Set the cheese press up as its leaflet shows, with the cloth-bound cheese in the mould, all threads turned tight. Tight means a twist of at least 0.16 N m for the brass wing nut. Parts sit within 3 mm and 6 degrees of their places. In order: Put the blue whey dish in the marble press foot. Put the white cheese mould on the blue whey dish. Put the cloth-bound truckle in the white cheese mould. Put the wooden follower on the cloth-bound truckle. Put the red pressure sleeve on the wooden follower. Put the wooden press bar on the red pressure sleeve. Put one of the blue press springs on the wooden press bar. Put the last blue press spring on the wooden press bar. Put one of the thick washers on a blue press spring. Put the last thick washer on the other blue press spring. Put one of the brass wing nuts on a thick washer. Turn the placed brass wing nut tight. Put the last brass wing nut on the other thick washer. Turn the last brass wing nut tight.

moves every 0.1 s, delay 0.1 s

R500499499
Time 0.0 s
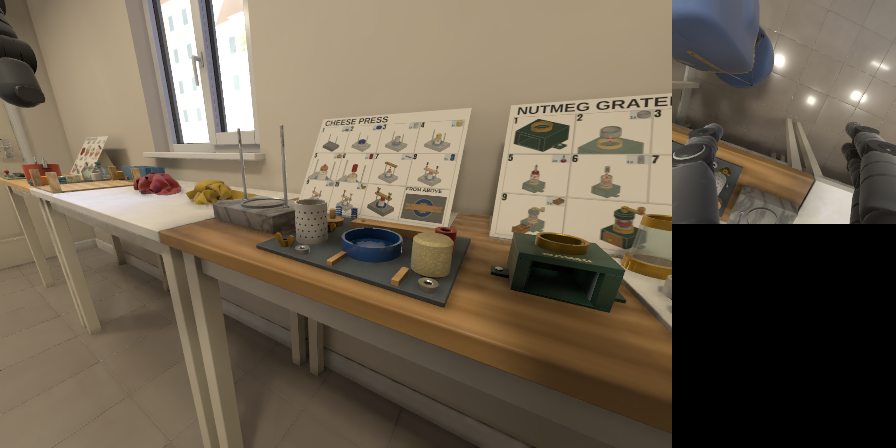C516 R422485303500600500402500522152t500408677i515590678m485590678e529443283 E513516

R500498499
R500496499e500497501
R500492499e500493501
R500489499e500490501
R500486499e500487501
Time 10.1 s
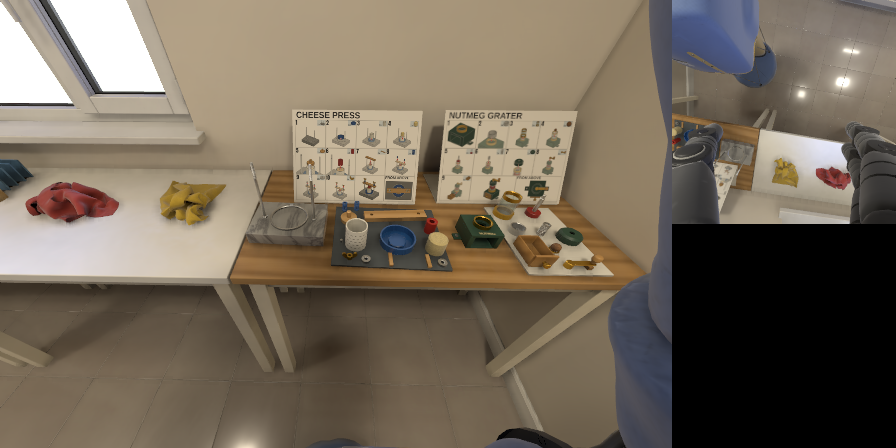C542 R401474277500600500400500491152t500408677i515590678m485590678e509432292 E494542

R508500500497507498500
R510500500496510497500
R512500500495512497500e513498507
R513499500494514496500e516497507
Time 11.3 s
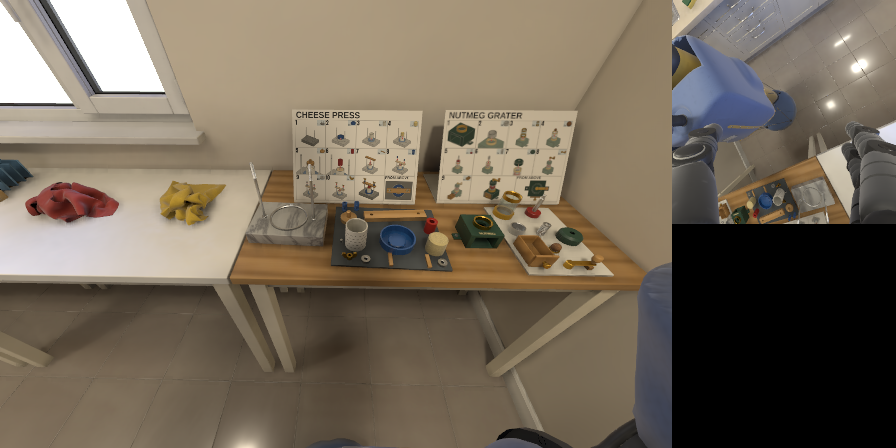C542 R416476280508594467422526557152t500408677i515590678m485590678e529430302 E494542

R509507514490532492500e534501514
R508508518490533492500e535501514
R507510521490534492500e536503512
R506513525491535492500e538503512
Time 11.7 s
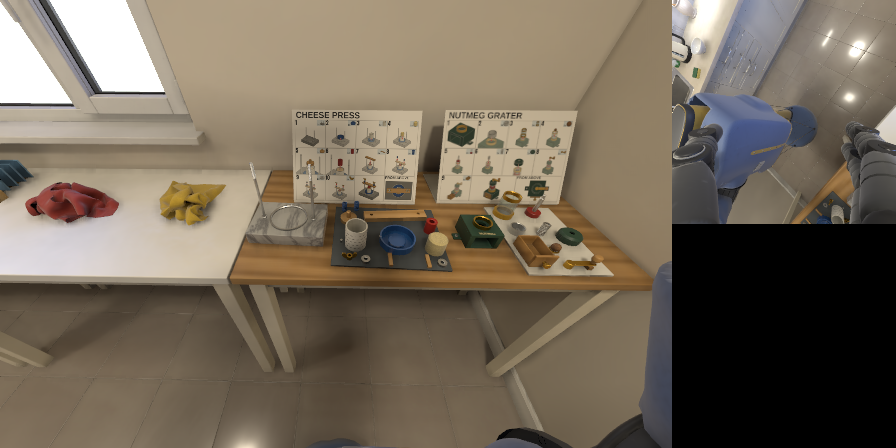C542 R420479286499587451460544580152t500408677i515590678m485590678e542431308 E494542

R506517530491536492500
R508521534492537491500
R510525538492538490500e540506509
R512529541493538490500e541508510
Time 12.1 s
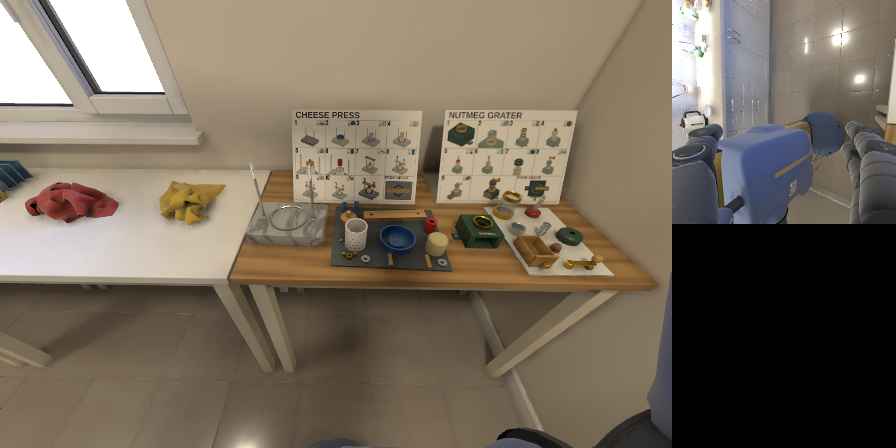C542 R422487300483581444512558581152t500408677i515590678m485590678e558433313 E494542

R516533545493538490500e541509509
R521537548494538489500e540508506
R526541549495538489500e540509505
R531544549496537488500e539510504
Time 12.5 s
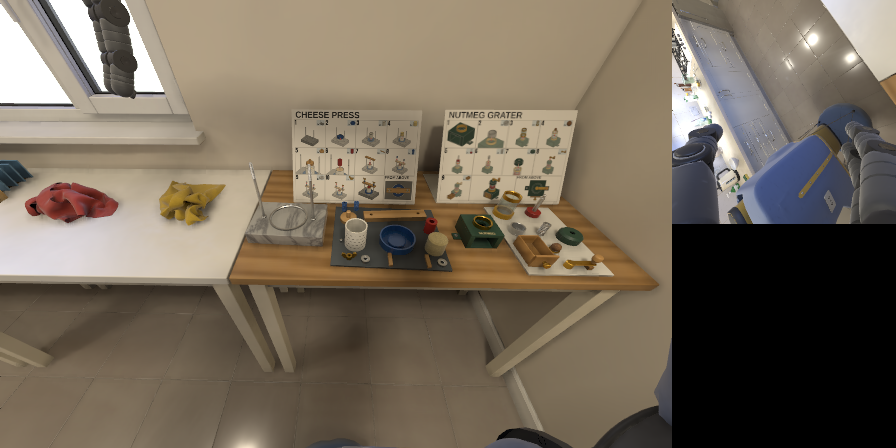C542 R430502320465579449560560552152t500408677i515590678m485590678e575437318 E494542

R537546548496536487500e538511503
R542549546497535487500e536512503
R547550543498533487500e535512502
R552551540499532486500e533512501
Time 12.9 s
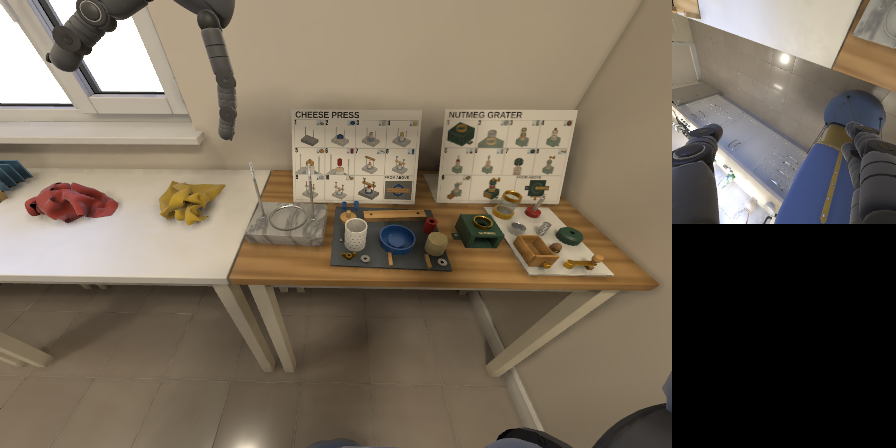C542 R446523341456582464587549508152t500408677i515590678m485590678e592443321 E494542

R555550536499531486500e531512500
R558550531500529485500e530512500
R561548527500527485500e528513499
R562546522500525485500e526513499
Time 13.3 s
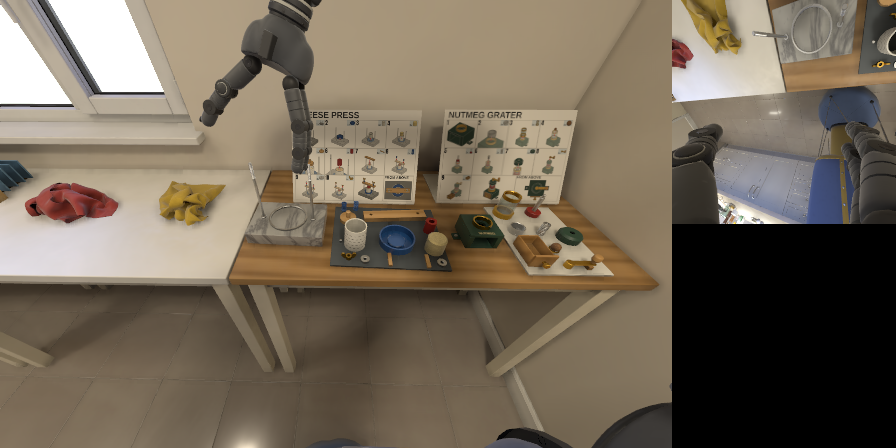C542 R471545357461590480589531467152t500408677i515590678m485590678e606450323 E494542

R562542517501524486500e525512499
R560538512502522486500e522511499
R558535509502519486500e520511499
R555532506502517487500e517511499
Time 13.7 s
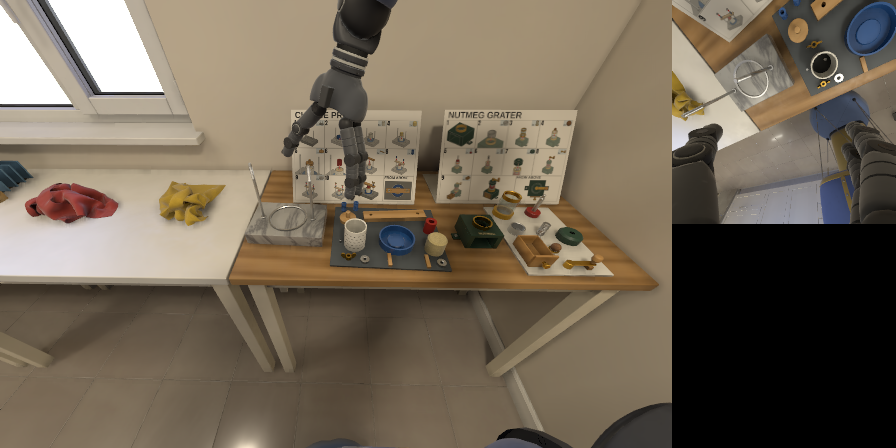C542 R498564364473596491576516437152t500408677i515590678m485590678e619456322 E494542

R552527503502515488500e516510498
R547523500501514488500e514509499
R542520499501512489500e511509500
R537517498501510491500e510508500
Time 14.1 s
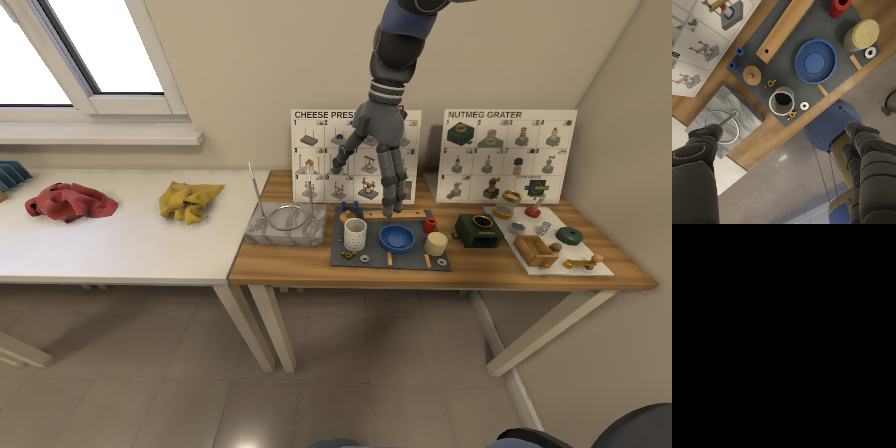C542 R520576366487599497562506422152t500408677i515590678m485590678e627461322 E494542

R531513498502508492500e509507500
R525509497502506493500e507506500
R519507497501504494500e504505501
R513504498500503496500
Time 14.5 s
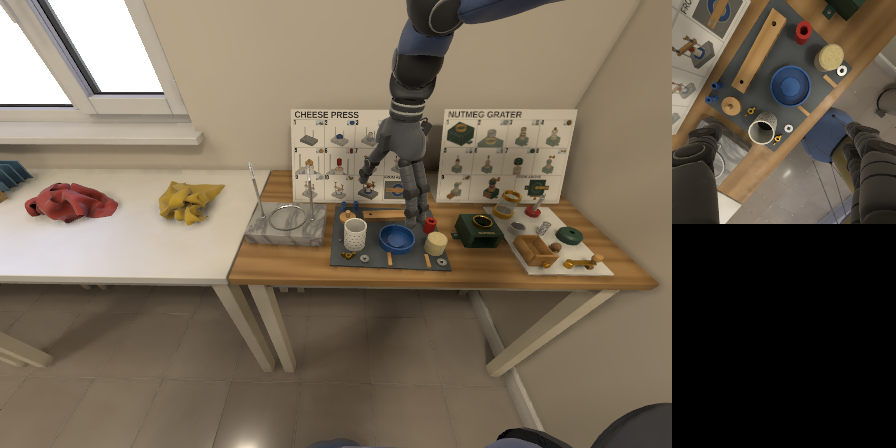C542 R534582365497600500553501415152t500408677i515590678m485590678e632465321 E494542

R507502498500502497500
R502500498
hold
hold
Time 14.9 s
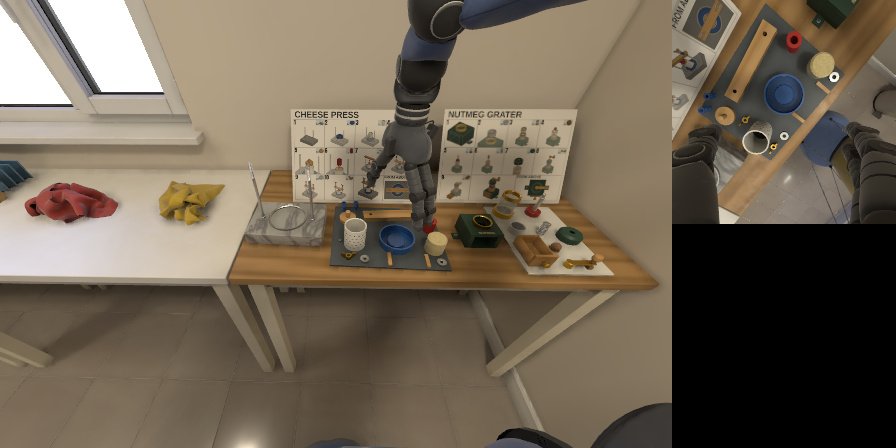C542 R537583365500600500551500414152t500408677i515590678m485590678e632465321 E494542

R499498499
hold
R498497498
hold
hold
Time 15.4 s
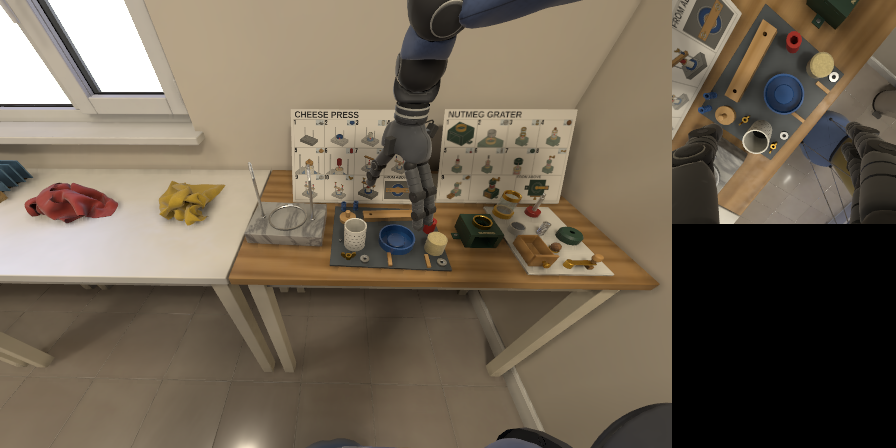C542 R537583365500600500551500414152t500408677i515590678m485590678e632465321 E494542

hold
R501507501t500505500i500495500m500495500
R503516504t500512500i500488500m500488500
R506527508t500511500i500489500m500489500
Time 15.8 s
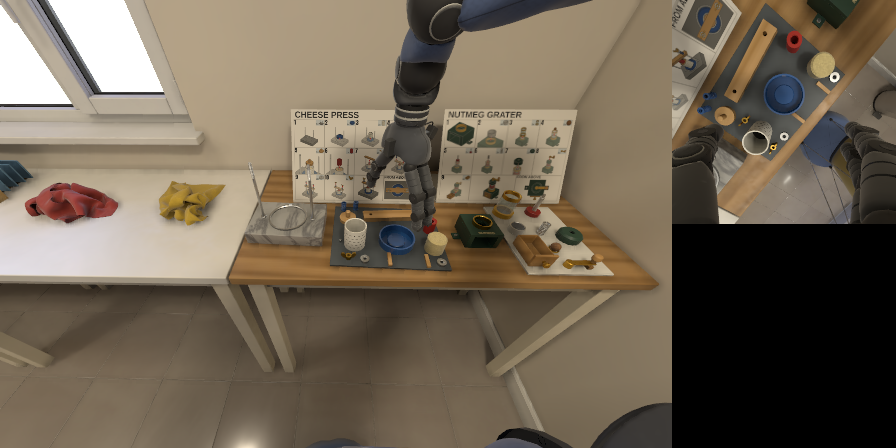C542 R537585366500600500551500414152t500411677i515587679m485587679e632465322 E494542

R507534510t500510499i500490499m500490499e506520515
R508537510t500507499i500496499m500497499e508526517
R508535509t500505500i500496500m500496500e513536520
R506529508501500500500t500500502i500496501m500496501e512534518
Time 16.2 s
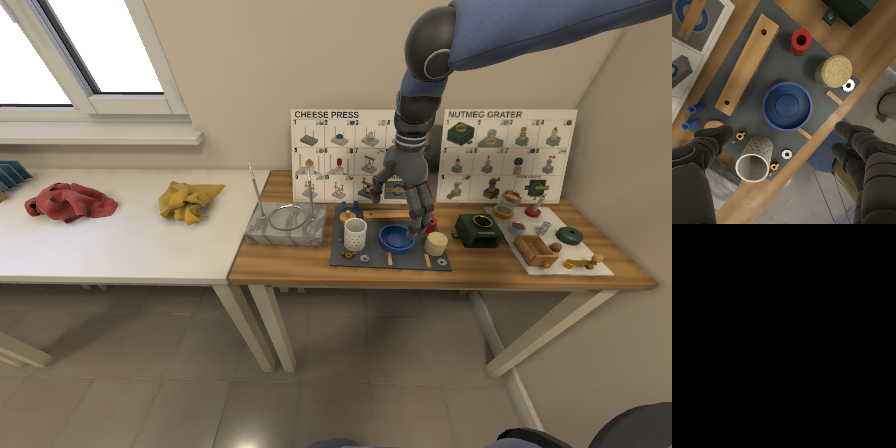C542 R541600370500600499551499414128t500425676i515575678m485575678e634473328 E494542

R504523506t500498500i500498500m500498500e508521511
R502515503t500502501i500496501m500496501
R500509500t500513501i500490501m500490501
R500503499t500502500i500499500m500499500
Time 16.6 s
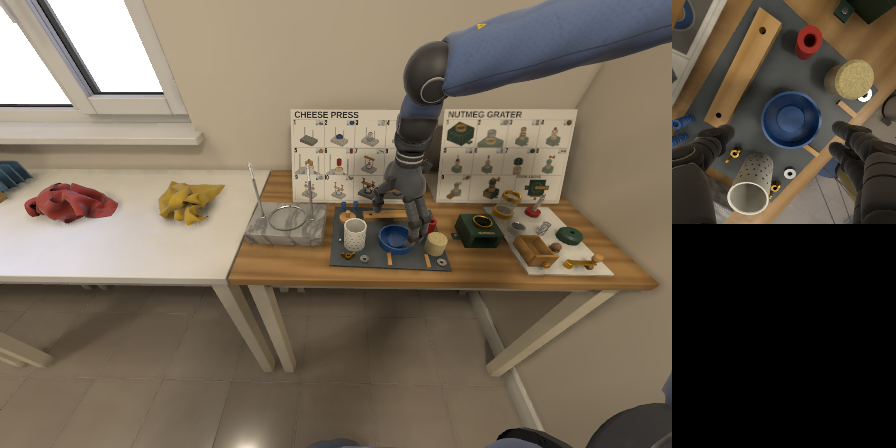C542 R543609372500600500551500414124t500425678i515571679m485571679e636483333 E494542

R500500499t500498499i500504499m500503499
Ri500506499
hold
R499500499t500504500i500496500m500496500
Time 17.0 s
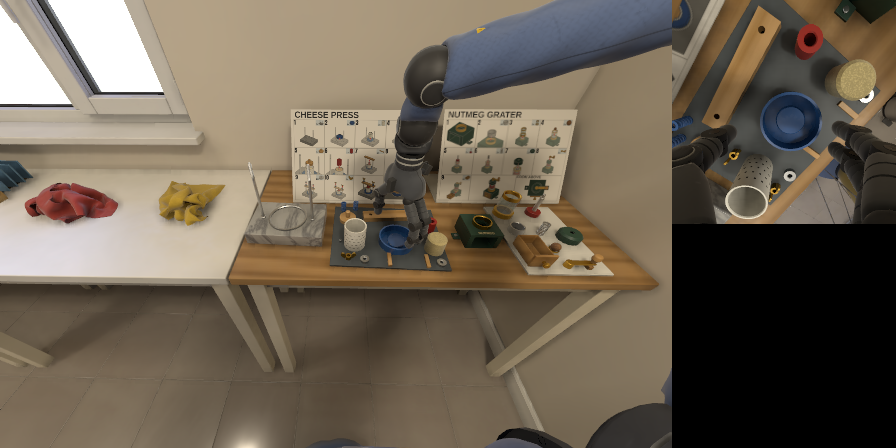C542 R543610372500600500551500414123t500426677i515572678m485572678e636484334 E494542

R503504498t500508500
R507508496t500506500m500495500
R507511496i500496500m500495500
R505512497i500496500m500495500
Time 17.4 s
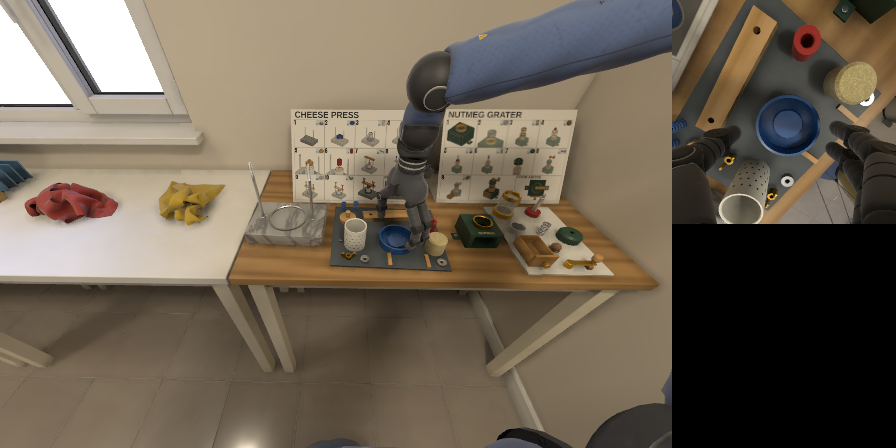C542 R545613372500600500551500414113t500433677i515568678m485567678e637485334 E494542

R502512498i500496500m500495500
R500511498t500502500i500495500m500495500
R499508498t500503500i500495500m500495500
R499505499t500504500i500495500m500495500
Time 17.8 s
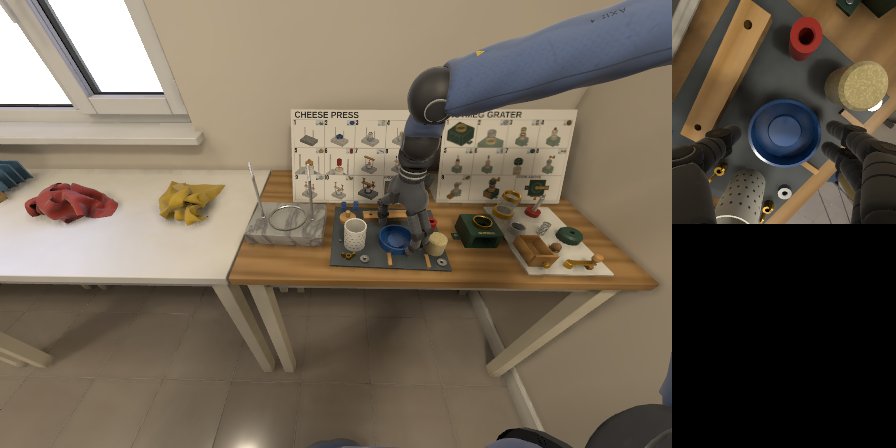C542 R546618371500600500551500414106t500434677i515563678m485561678e639489335 E494542

Ri500495500m500495500
Rt500503500i500495500m500499500
Rt500503500i500495500m500501500
R499499499t500504500i500495500
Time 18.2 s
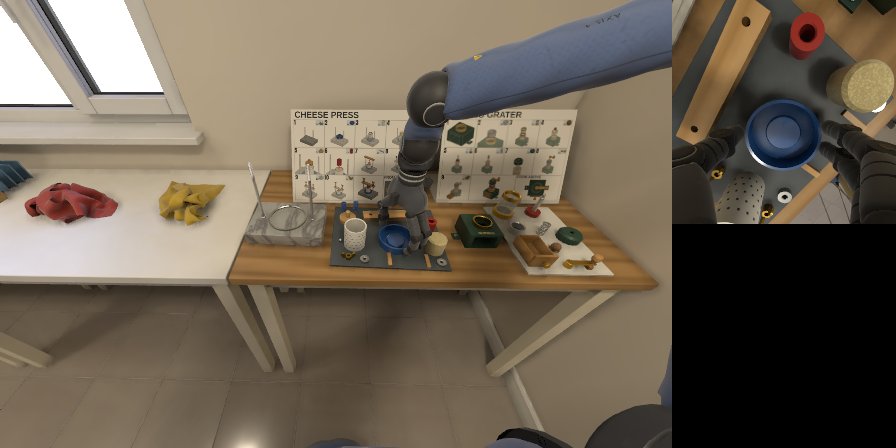C542 R546619371500600500551500414097t500438677i515557678m485558678e638490336 E494542

Rt500504500i500495500
Rt500502500i500498500m500498500
Rt500507500i500494500m500493500
Rt500513500i500489500m500488500
R499497499t500516499i500487499m500488500
R499490499t500517499i500486499m500488500e502495496
R498481499i500486499m500488499e503490492
R494470500e500486491
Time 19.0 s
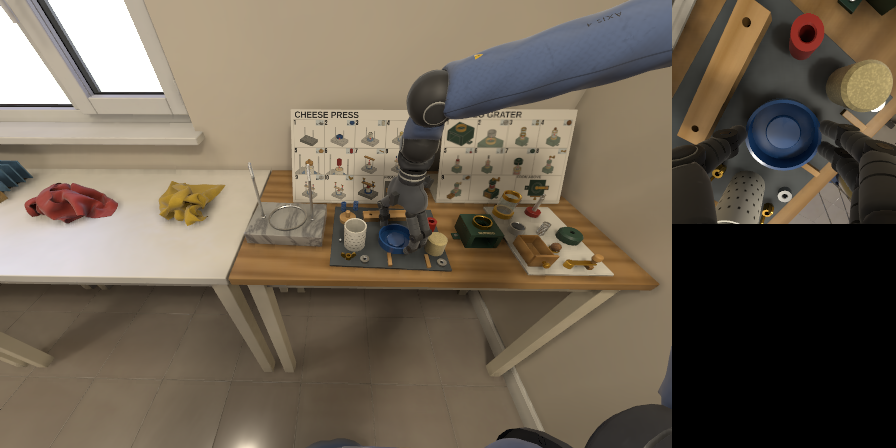C542 R546618371500600500551500414092t500441677i515555678m485556678e638489335 E494542

R489461501e496483491
R482455503e490478493
R477453504e485475494
R472453505500501500500e480475497
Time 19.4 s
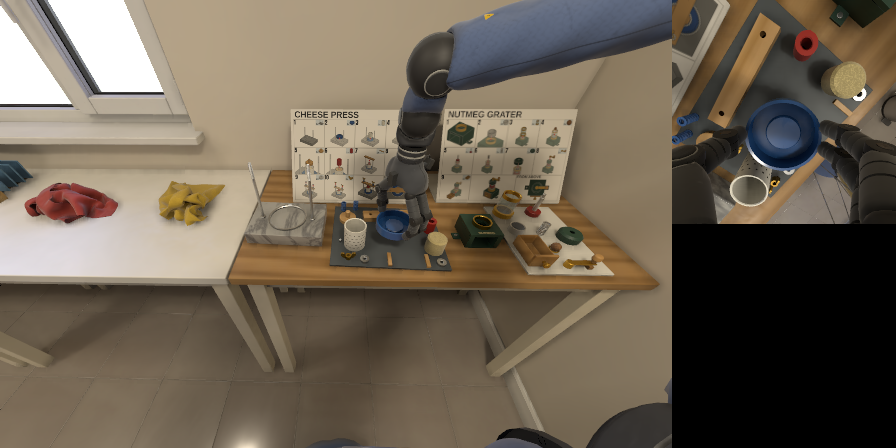C542 R542603372500600500551500414092t500441677i515555678m485556678e636480331 E494542

R469456505e477477499
R465458506e473478502
R463461506e470480503
R461462507e467481504
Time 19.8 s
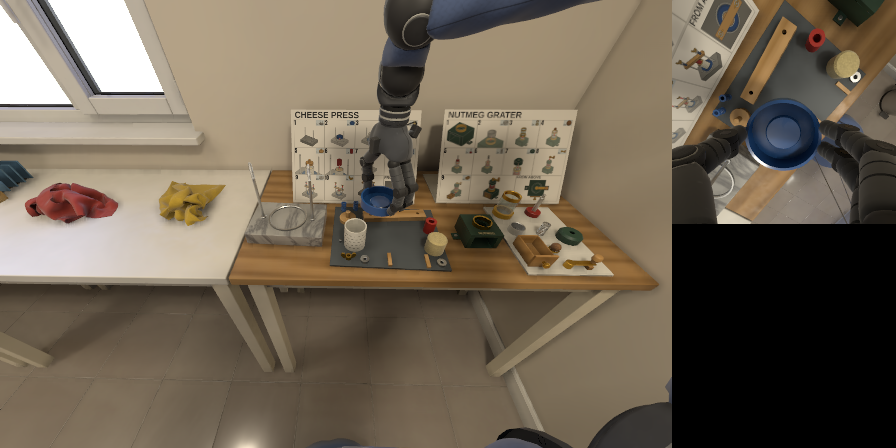C542 R529585375500600500550500414092t500441677i515555678m485556678e625470331 E494542

R460465507e466482505
R458467508500501500500e464483506
R456469508e462485506
R454472509e460487506
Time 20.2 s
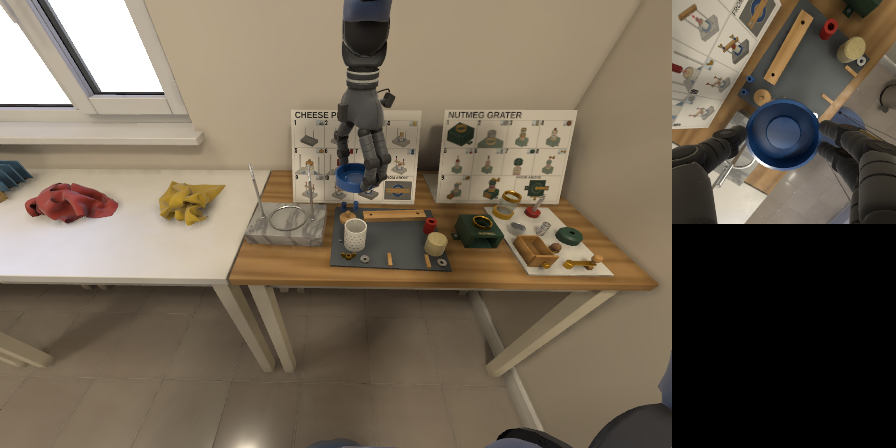C542 R513570378500600500550500413092t500441677i515555678m485556678e610461332 E494542

R453474509e459489506
R452477508e457491507
R451480509e456493508
R449486509e454496509
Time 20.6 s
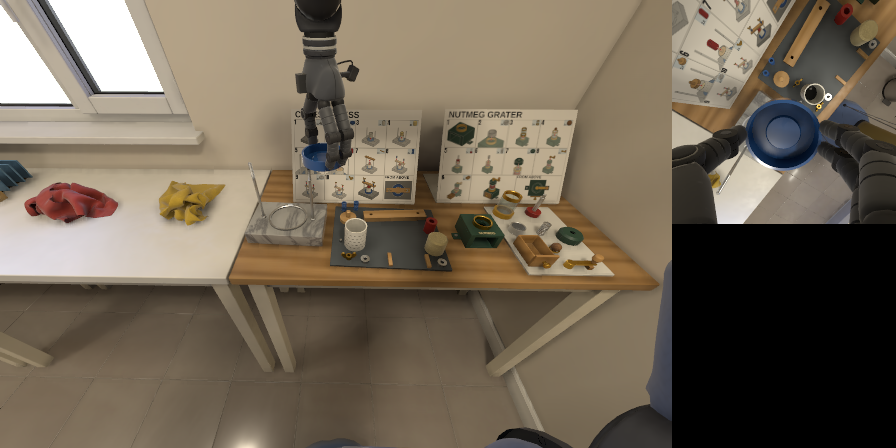C542 R493559383500600500549500413092t500441677i515555678m485556678e591455334 E494542

R449494509500501501500e453500510
R454509508
R462524507
R478539504
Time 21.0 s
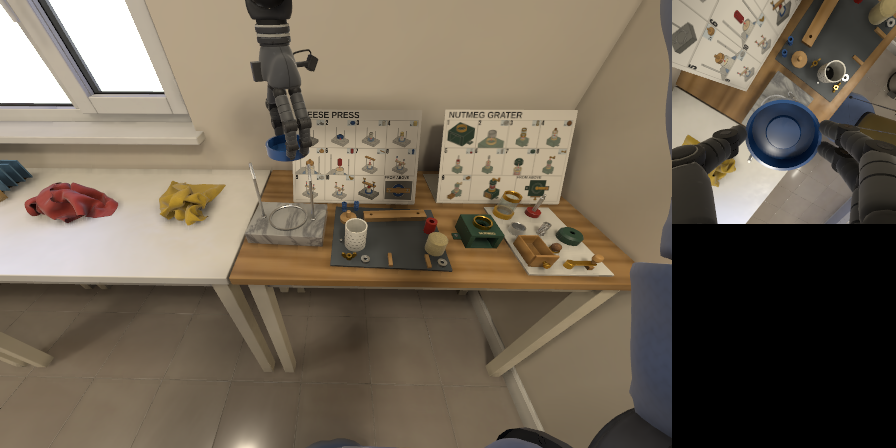C542 R473558387500600499549499413092t500441677i515554678m485556678e572454339 E494542

R492548501
R499551499
R500550498e501526521
R499544498
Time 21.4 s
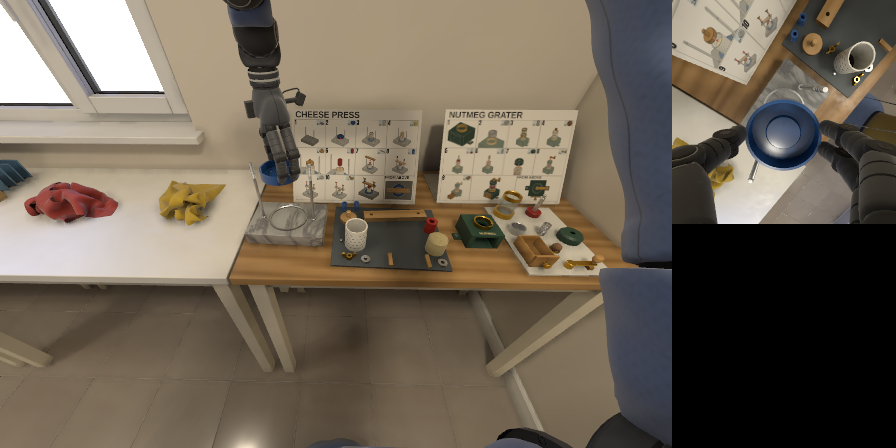C542 R467577388500600499549500413092t500441677i515554678m485556678e567465348 E494542

R499538498
R499530499
R500523499
R500516499
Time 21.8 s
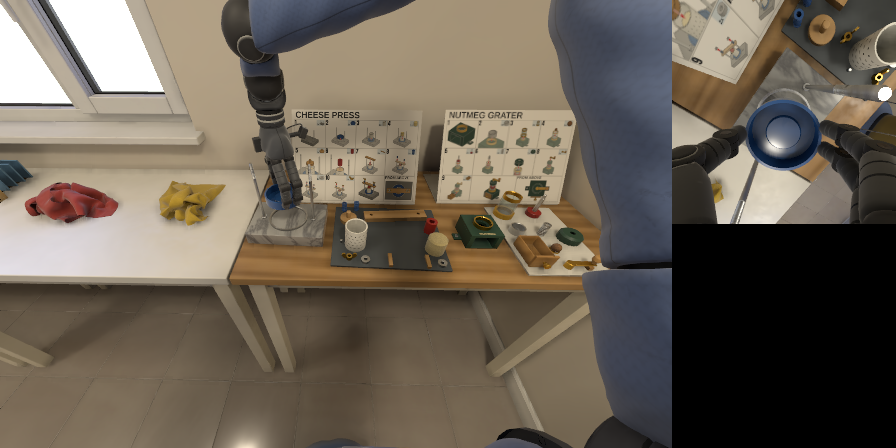C542 R467594388500600500549500413092t500441677i515554678m485556678e566473354 E494542

R499509499
R499503499
hold
hold
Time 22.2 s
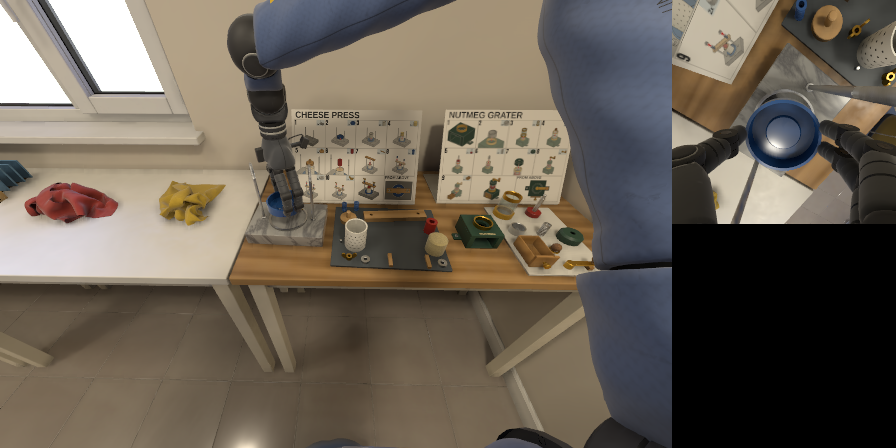C542 R467600388500600500549500413092t500441677i515554678m485556678e566476356 E494542

R500499498
R500501499
R501502499501500499500
R501503500
R500504499502500499500
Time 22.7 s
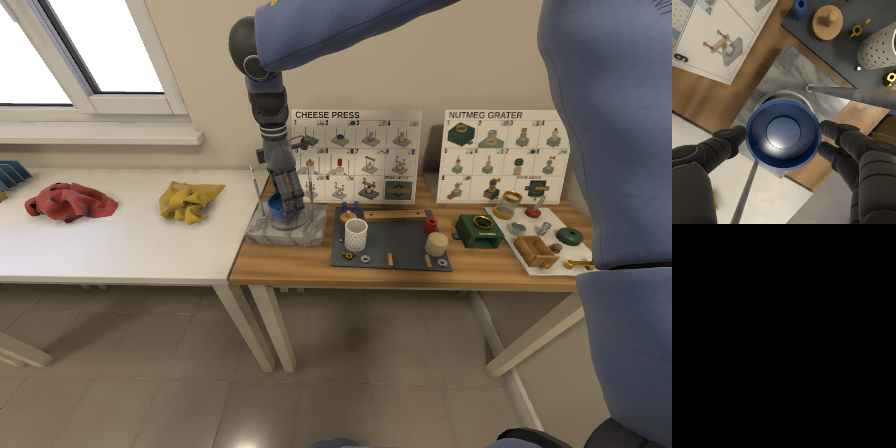C542 R468600388500600500549500413092t500441677i515554678m485556678e566477356 E494542

R499504499
R499504498
R499504499
R499504499e497502501
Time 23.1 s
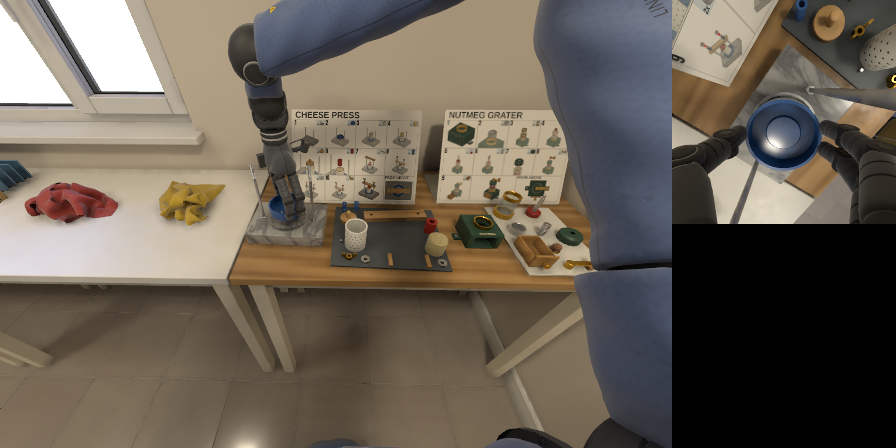C542 R468603388501600502549501413092t500441677i515554678m485556678e566478357 E494542

R499503499
R499503499
R499504499
R499505499
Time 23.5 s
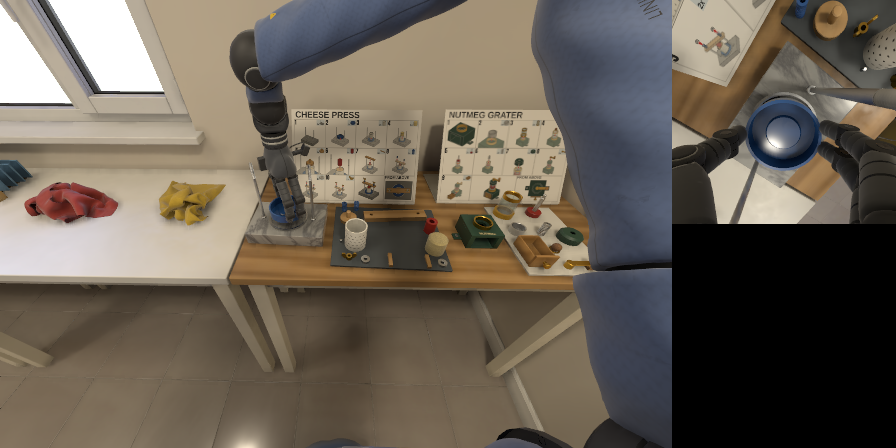C542 R468605388501600502549501413092t500441677i515554678m485556678e565478357 E494542

R499504499
R499504499
R499504499
R500504498
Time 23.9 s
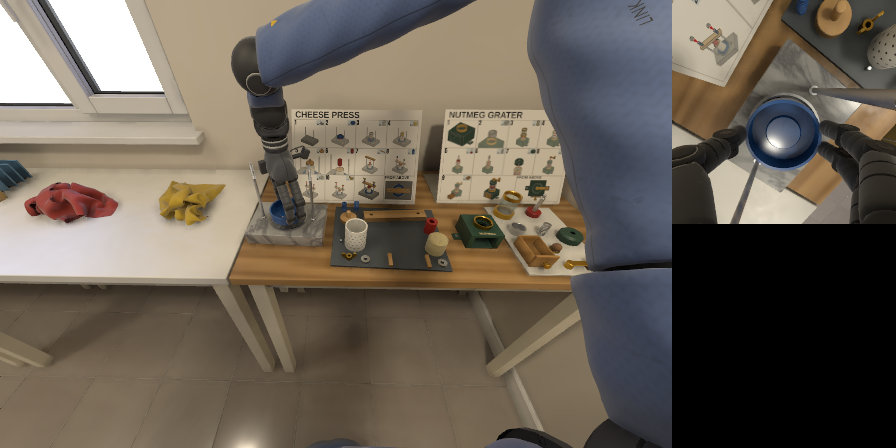C542 R468607388501600502549501413092t500441677i515554678m485556678e565479358 E494542

R500504498
R499504499
R499504499
R499504499
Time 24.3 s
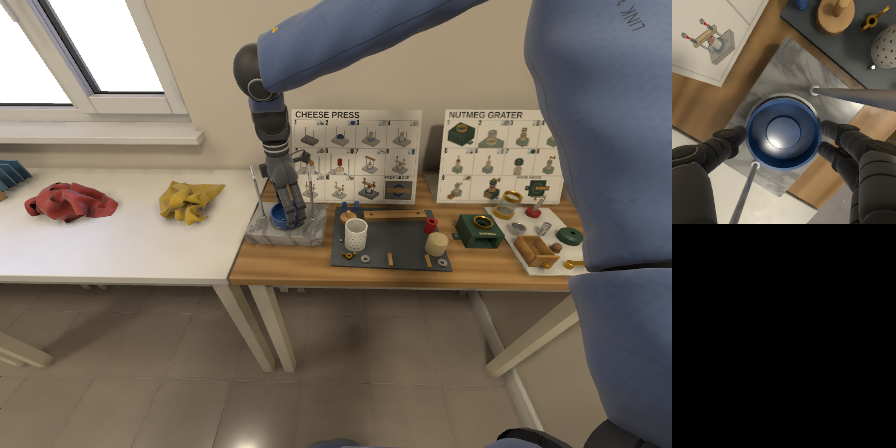C542 R468610388501600502549501413092t500441677i515554678m485556678e564481359 E494542

hold
R499498499
hold
hold
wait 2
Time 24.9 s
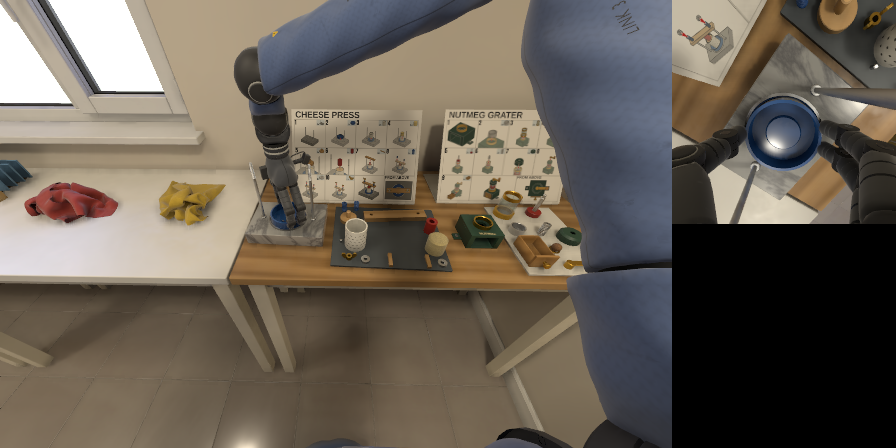C542 R468611388501600502549501413092t500441677i515554678m485555678e564482359 E494542

hold
Rt500516499i500487499
Rt500508500i500494500m500495500
Rt500499500i500501500m500501500
R499498499t500498500i500502500m500502500
R499496499t500497500i500503500m500503500
R499489499499500500500t500497500i500504500m500504500
R499481499498500501500t500495500i500507500m500506500
R500472499t500498500
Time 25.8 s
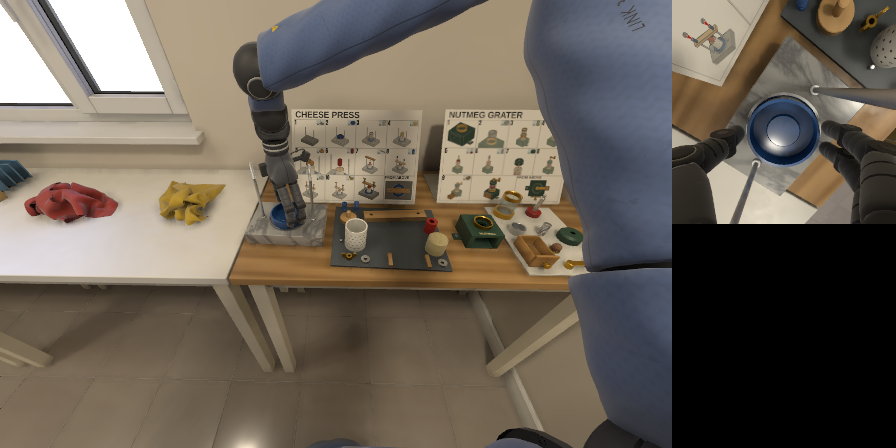C542 R468608388501600501549500413100t500437677i515558678m485560678e565481359 E494542

R502464500t500499500
R508459502
R518460505e516479485
R532470507e526483486
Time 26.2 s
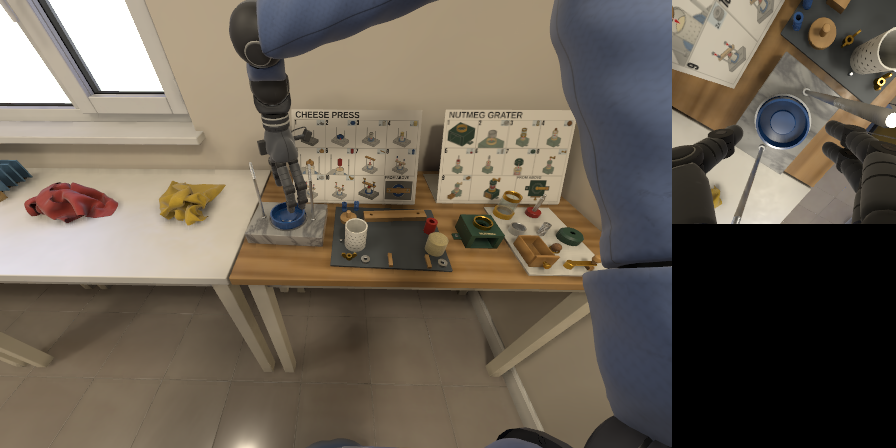C542 R470593389500600500549500413106t500435677i515563678m485563678e569474355 E494542

R543481508e534490488
R549491505500501499500
R549497499
R547502489
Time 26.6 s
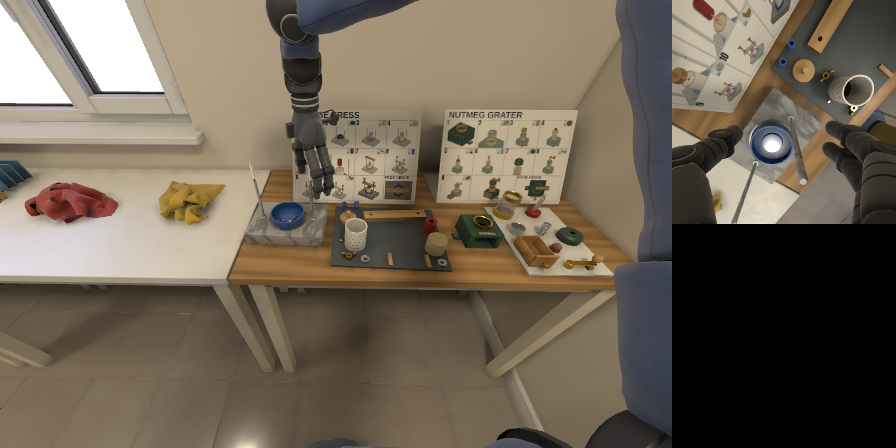C542 R489586392500600500548500412106t500435677i515563678m485563678e583469349 E494542

R544505480
R539509472500501500500e541504488
R533511469
R525511468
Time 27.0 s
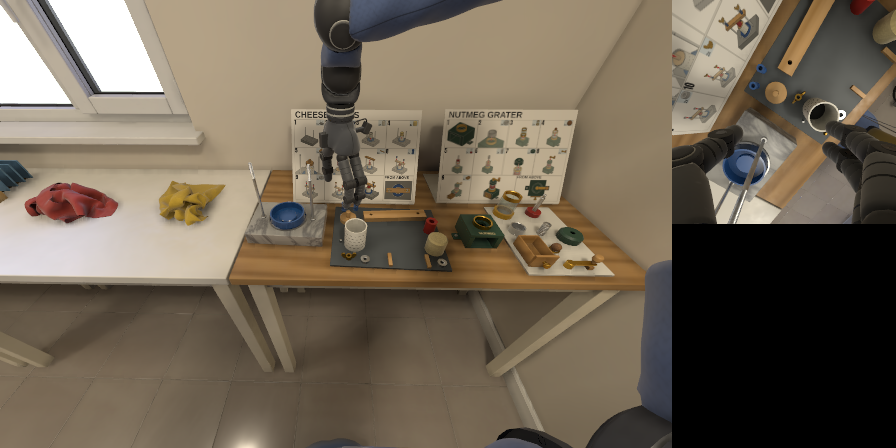C542 R507590383499600501547501412106t500435677i515563678m485563678e602470344 E494542

R519511471
R513510476499501499500
R509509482
R506508488
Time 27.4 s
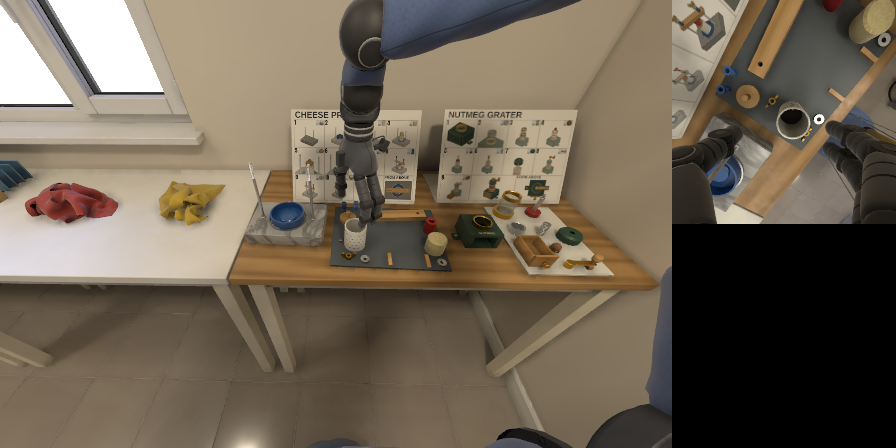C542 R515595372500600500547500411106t500435677i515563678m485563678e613472341 E494542

R503506492
R501502496
hold
hold
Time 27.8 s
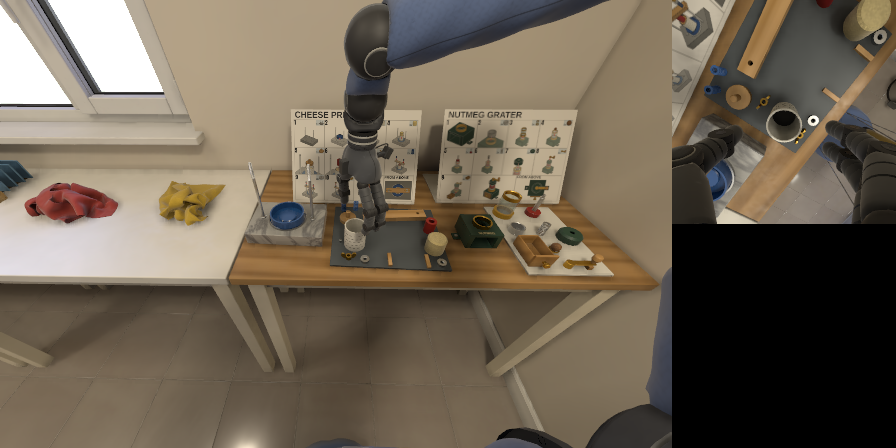C542 R516597370500600500547500411106t500435677i515563678m485563678e615474341 E494542

hold
R499502499t500507500i500495500m500494500
R500506500e499502502
R500508500i500495500m500494500e499503503
R500508499t500501500i500495500m500494500
R499509499i500495500m500494500
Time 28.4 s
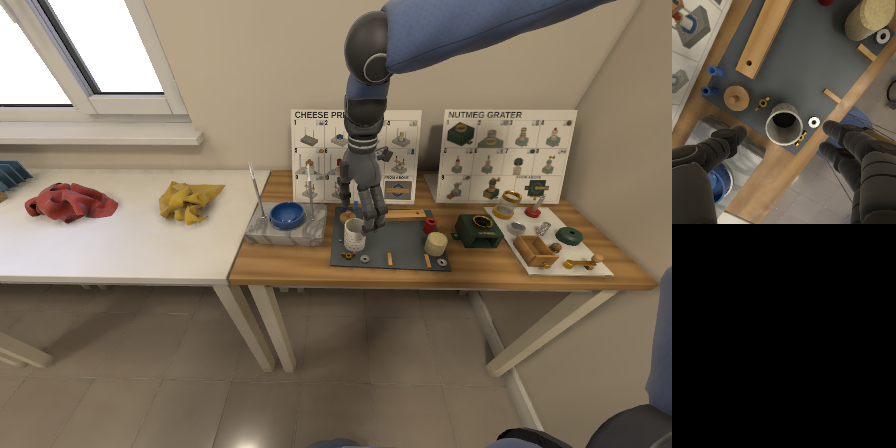C542 R516599370500600500547500411095t500441677i515559678m485558678e614474341 E494542

R499509499t500501500i500495500m500495500
R499509499t500503500i500495500m500495500
R499509499t500504500i500495500m500495500
R499508499t500504500i500495500m500495500
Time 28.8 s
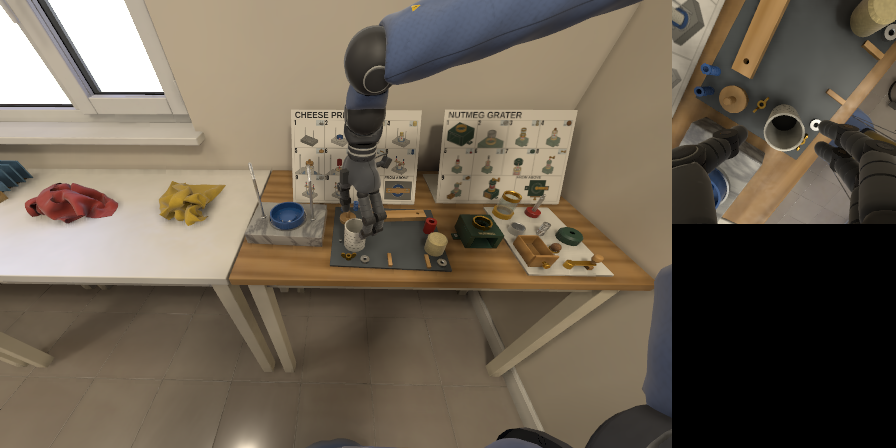C542 R516604370500600500547500411088t500442677i515553678m485552678e614477343 E494542

R499507499t500504500i500495500m500495500
R499507498t500504500i500495500m500495500
R499506499t500505500i500495500m500495500
R499504499t500505500i500495500m500495500
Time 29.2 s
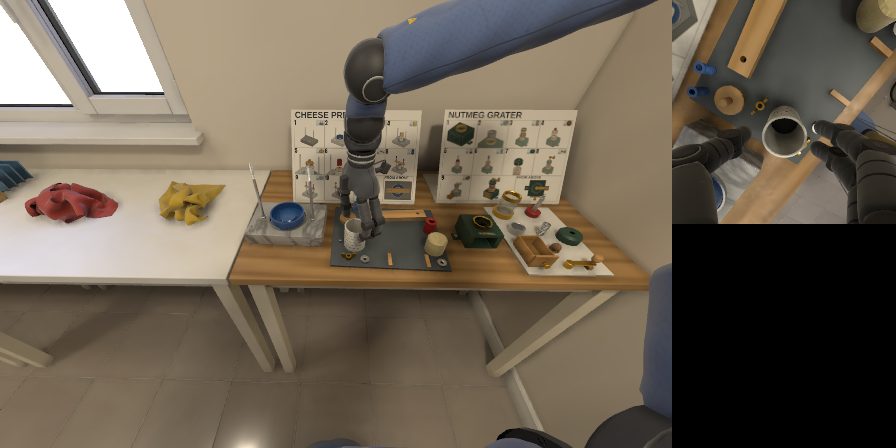C542 R516608370500600500547500411078t500447677i515548678m485546678e613479345 E494542

Rt500505500i500495500m500495500
R499500499t500505500i500495500m500495500
Rt500505500i500495500m500495500
Rt500505500i500495500m500495500
